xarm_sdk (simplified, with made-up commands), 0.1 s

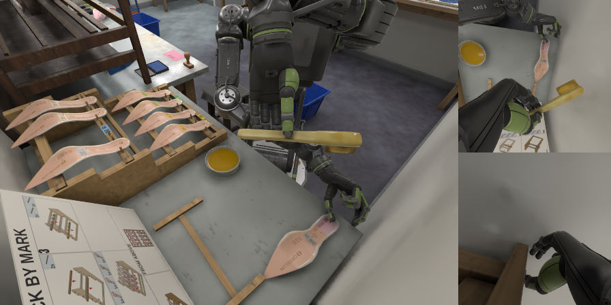R 592 213 816, 95 2 -32, 3 99 13, 39, tips 14 20 125, 24 74 125, 6 74 125, -10 40 66, -22 39 59. L 654 9 1148, 92 21 -33, 35 -6 94, 4, tips 16 -41 122, 21 -58 126, 4 -62 126, -13 -60 120, -27 -65 110. Base. Camera 924 -16 1387, -65 -16 -75, -23 97 -1
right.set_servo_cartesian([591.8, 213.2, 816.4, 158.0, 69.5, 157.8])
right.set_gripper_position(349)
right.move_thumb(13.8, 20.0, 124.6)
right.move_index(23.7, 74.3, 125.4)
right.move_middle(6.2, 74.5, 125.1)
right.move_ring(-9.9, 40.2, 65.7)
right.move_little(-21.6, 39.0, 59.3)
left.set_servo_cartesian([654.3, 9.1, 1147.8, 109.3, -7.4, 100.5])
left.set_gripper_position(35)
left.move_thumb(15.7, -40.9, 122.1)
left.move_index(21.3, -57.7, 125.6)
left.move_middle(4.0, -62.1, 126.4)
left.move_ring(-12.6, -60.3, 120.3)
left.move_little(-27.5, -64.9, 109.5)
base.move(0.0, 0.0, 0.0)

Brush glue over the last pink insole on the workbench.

right.set_servo_cartesian([592.0, 212.1, 810.7, 157.7, 68.7, 157.4])
right.set_gripper_position(376)
right.move_thumb(26.7, 16.6, 124.2)
right.move_index(23.8, 74.4, 125.4)
right.move_middle(6.2, 74.6, 125.1)
right.move_ring(-9.9, 40.2, 65.6)
right.move_little(-21.4, 39.0, 59.2)
left.set_servo_cartesian([653.3, 5.0, 1153.4, 110.5, -9.2, 98.3])
left.set_gripper_position(0)
left.move_thumb(17.9, -58.9, 114.4)
left.move_index(19.5, -42.8, 119.9)
left.move_middle(3.9, -61.5, 125.4)
left.move_ring(-12.1, -58.5, 119.3)
left.move_little(-27.5, -64.8, 109.5)
